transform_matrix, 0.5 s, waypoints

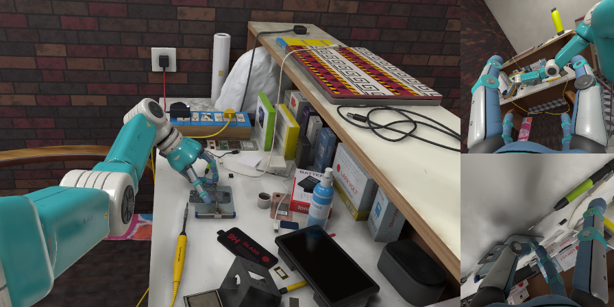R 587 -536 27, -8 -70 -71, -8 -70 71, 0, tips 0 -6 123, 92 0 113, 0 5 123, -95 0 109. L 339 61 326, 8 -99 -7, -95 -10 31, 126, tips 0 73 123, 73 0 123, 0 -73 123, -73 0 123. Camera -131 -443 528, 85 -16 -51, -14 -99 7
right matrix: 0.994 -0.076 -0.083 0.587 -0.113 -0.705 -0.700 -0.536 -0.005 0.705 -0.709 0.027; gripper: 0.000; thumb: 0.000 -0.006 0.123; index: 0.092 0.000 0.113; middle: 0.000 0.005 0.123; ring: -0.095 0.000 0.109
left matrix: 0.314 -0.946 0.082 0.339 -0.041 -0.100 -0.994 0.061 0.949 0.309 -0.070 0.326; gripper: 0.126; thumb: 0.000 0.073 0.123; index: 0.073 0.000 0.123; middle: 0.000 -0.073 0.123; ring: -0.073 0.000 0.123

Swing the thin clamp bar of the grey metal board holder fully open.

right matrix: 0.994 -0.076 -0.083 0.586 -0.112 -0.705 -0.701 -0.537 -0.005 0.705 -0.709 0.027; gripper: 0.006; thumb: 0.000 -0.010 0.123; index: 0.097 0.000 0.108; middle: 0.000 0.010 0.123; ring: -0.096 0.000 0.109
left matrix: 0.313 -0.946 0.082 0.339 -0.041 -0.100 -0.994 0.061 0.949 0.308 -0.070 0.326
